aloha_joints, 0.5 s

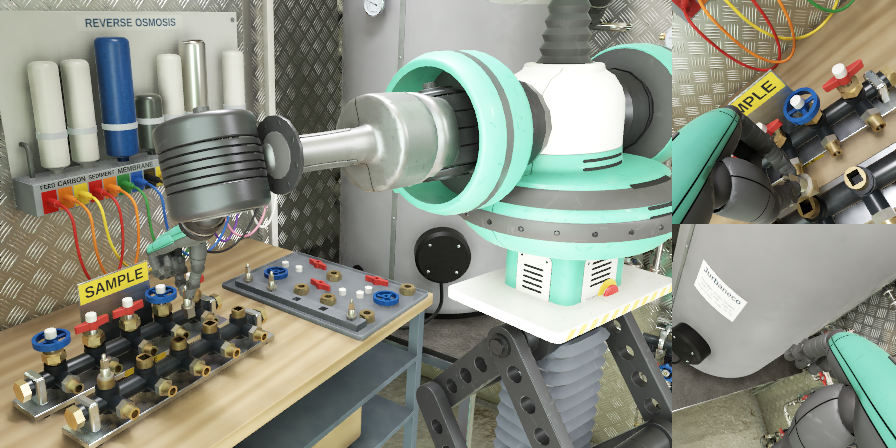R joints 66 118 -15 137 106 -94 58, 264 -355 486, -1 0 -100, 88 -48 -1, 96, tips 15 -12 123, 21 106 124, 4 106 125, -13 107 122, -28 104 102. L joints 73 97 -91 126 44 -52 66, 401 399 158, 0 0 -100, -95 -31 0, 0, tips 15 -38 124, 17 -56 126, 6 -45 63, -10 -43 56, -22 -42 51. Torso joints 335. Base. Camera -505 753 597, 77 -56 -32, -58 -81 1
[1.272, 1.694, -1.591, 2.203, 0.769, -0.902, 1.154, 0.00, 0.015, -0.038, 0.124, 0.017, -0.056, 0.126, 0.006, -0.045, 0.063, -0.010, -0.043, 0.056, -0.022, -0.042, 0.051, 1.151, 2.061, -0.265, 2.390, 1.849, -1.637, 1.012, 1.00, 0.015, -0.012, 0.123, 0.021, 0.106, 0.124, 0.004, 0.106, 0.125, -0.013, 0.107, 0.122, -0.028, 0.104, 0.102, 0.335, 0.000, 0.000, 0.000]

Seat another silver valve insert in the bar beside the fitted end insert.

[1.202, 1.871, -1.609, 2.085, 0.900, -0.653, 0.932, 0.00, 0.017, -0.051, 0.119, 0.019, -0.041, 0.120, 0.006, -0.045, 0.063, -0.010, -0.043, 0.056, -0.021, -0.041, 0.051, 1.148, 2.060, -0.265, 2.389, 1.847, -1.637, 1.012, 1.00, 0.015, -0.012, 0.123, 0.021, 0.106, 0.124, 0.004, 0.106, 0.125, -0.013, 0.107, 0.122, -0.028, 0.104, 0.102, 0.335, 0.000, 0.000, 0.000]
